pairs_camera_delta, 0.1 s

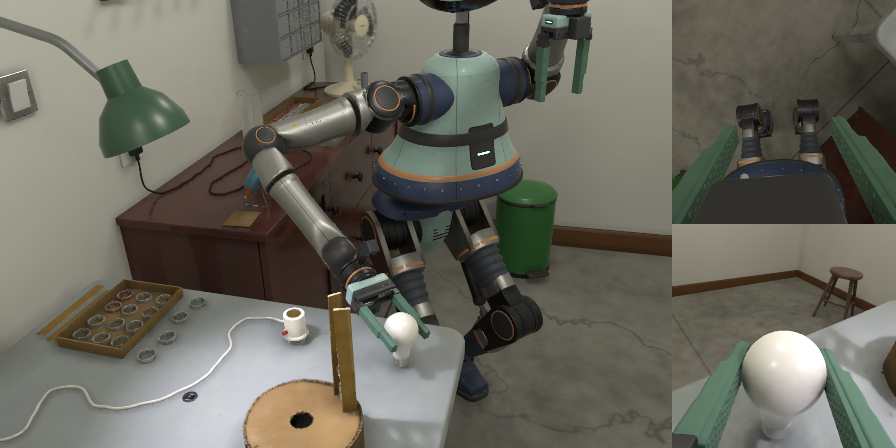R 122 194 1042, 50 58 -64, -86 25 -45, 58. L 414 -247 1129, 6 89 45, -89 25 -38, 80. Camera 719, -6 -89 -45

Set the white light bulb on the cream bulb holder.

R: position x=-8 y=-21 z=-8 rotation rx=-0.5 ry=+0.5 rz=+0.2 grip=-5 | L: position x=+0 y=+0 z=+0
